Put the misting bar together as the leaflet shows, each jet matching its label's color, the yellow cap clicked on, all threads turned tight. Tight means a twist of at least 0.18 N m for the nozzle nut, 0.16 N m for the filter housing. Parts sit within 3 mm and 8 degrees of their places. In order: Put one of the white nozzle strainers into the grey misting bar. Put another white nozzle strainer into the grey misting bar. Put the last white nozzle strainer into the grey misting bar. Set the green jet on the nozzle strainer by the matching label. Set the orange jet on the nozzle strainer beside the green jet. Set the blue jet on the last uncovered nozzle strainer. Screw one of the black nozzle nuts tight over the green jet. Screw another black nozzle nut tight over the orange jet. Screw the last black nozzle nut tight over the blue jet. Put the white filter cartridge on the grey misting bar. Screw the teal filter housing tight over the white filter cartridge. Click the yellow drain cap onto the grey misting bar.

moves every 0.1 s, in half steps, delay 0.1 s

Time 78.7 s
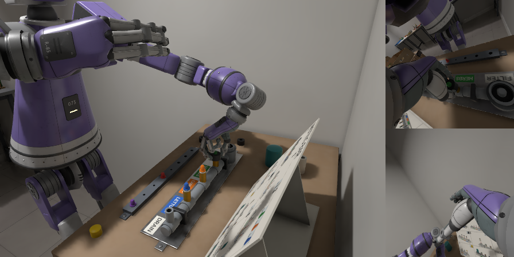C525 R472511353549524584586470458096t515488623i521606624m504606625r487607622e367550313 L511606423500600499600500497024t515474624i524434625m506435625r490457555e491547474

L500498500503502500500t500498500i500501500m500502500
L500498500502456499500t500501500i500499500m500499500
L500500500500422500500t501501500i500499500m500499500
L501500502500402500500t501502500i500498500m500498500e482506582
L501500502500396500500t501502500i500498500m500498500
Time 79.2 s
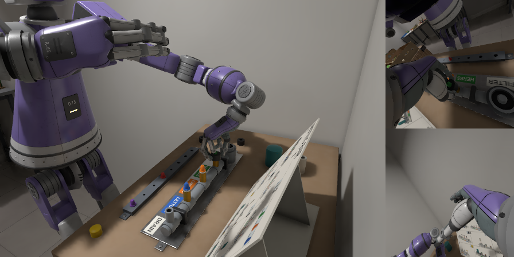C525 R473511354549524584586470458096t515488623i521606624m504606625r487607622e367550313 L511605423500600500593500537029t515476624i524432625m506432626r490457555e489547483

L500500500498392501500t500506500i500493500m500492499r500501503
L500500500498396501500t500505500i500493500m500492499r500501505
L500500500498396501500i500495500m500495500r500501506
L500498500499400498500r500501506e466478579
L498500501499404498500r500501505
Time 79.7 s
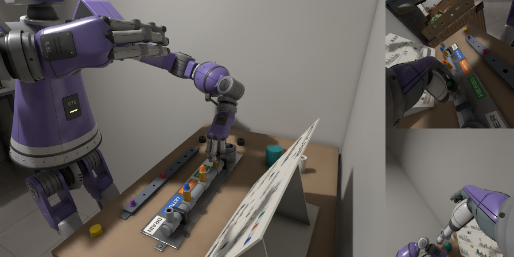C525 R473511354549524584586470458096t515488623i521606624m504606625r487607622e367550313 L512605423500600501522499598042t515481624i524425625m506424625r490459562e480545506

L497500500497410500500r500501504
L496500498497414500500e468510531
L496500498498414501500e460546514
L499500498500406500500e460564499
L502502499500398500500
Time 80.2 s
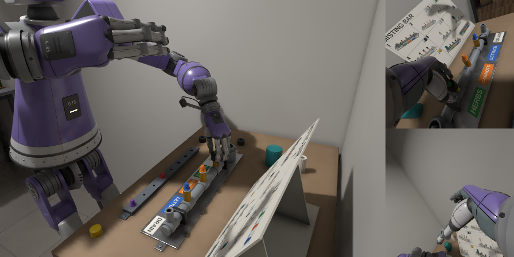C525 R473511354549524584586470458096t515488623i521606624m504606625r487607622e367550313 L511605423499600500443499582042t515481624i524425625m506424625r490460566e472551513

L503500500499396498500
L503500500500394500500t500496500i500505500m500505500
L501500502500392500500
L500500500503402500500t500496500i500505500m500505500
L497502500503420500500t500497500i500505500m500505500
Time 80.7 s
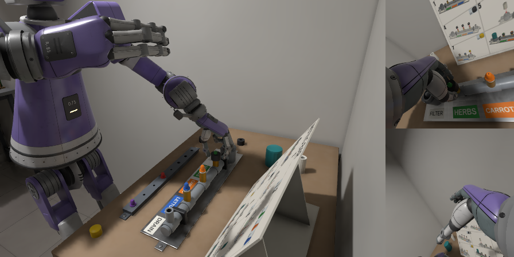C525 R473511354549524584586470458096t515488623i521606624m504606625r487607622e367550313 L512605423500600499400500501033t515478624i524430625m506429625r490460566e467569497

L497502500503444500500t500497500i500505500m500505500
L497502500503472500500t500497500i500505500m500505500
Lt499500500i500505500m500505500
Lt500499500i499501500m500501500
Lt501492498i499504498m500504498r500500499
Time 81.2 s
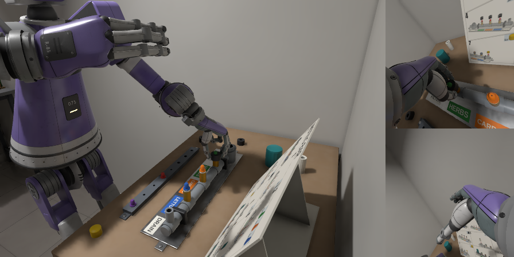C525 R473511354549524584586470458096t515488623i521606624m504606625r487607622e367550313 L511605423501600500403500475027t515477624i524434626m506434626r490460566e466573489

L499500498501510502500t502484497i498507498m500507497r500500497
L500500500500530500500t502481495i499510497m500509496e507480533
L500500500500556500500t502483496r500500497
L500500500500582500500t501482495i499511497m500509496r500500497
L500500500498600501500
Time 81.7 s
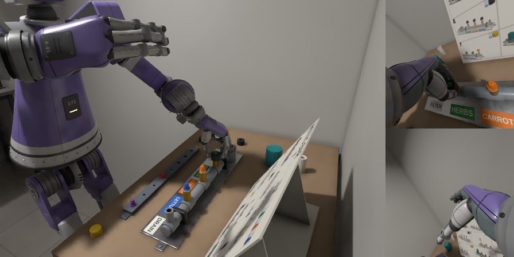C525 R473511354549524584586470458096t515488623i521606624m504606625r487607622e367550313 L511605423500600500401500514024t516474624i524435625m506435625r490460562e468567500

L500500500498604501500r500500497
L498500501498604501500
L497502500498604501500m499509497r500499497e524426539
L497502500498600501500e536426519
L498500501498592501500e538438500
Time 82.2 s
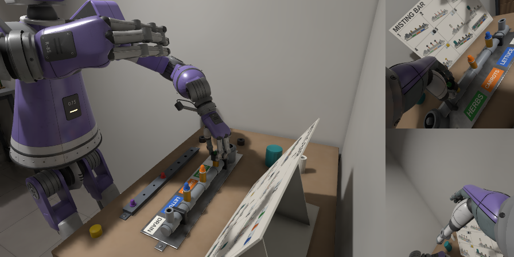C525 R473511354549524584586470458096t515488623i521606624m504606625r487607622e367550313 L511606423500600500455500589024t515474624i524435625m506435625r490459558e473547513

L501500502500586500500r500499499
L501500502500588500500
L501500502500592500500
L501500502500598500500r500499499
L500500500500604500500
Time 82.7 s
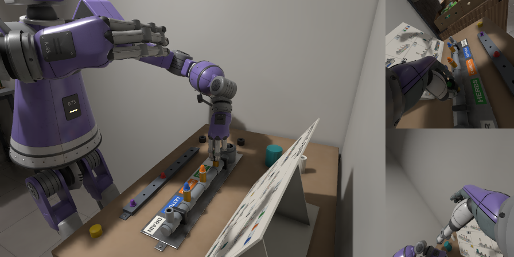C525 R473511353549524584586470458096t515488623i521606624m504606625r487607622e366550313 L511606423501600500536500593023t516473624i525435625m505435625r490458556e481546504

L500500500501608502500
L500500500501606502500
L500500500502606499500e535492404
L500500500502608499500
L501500502502598499500
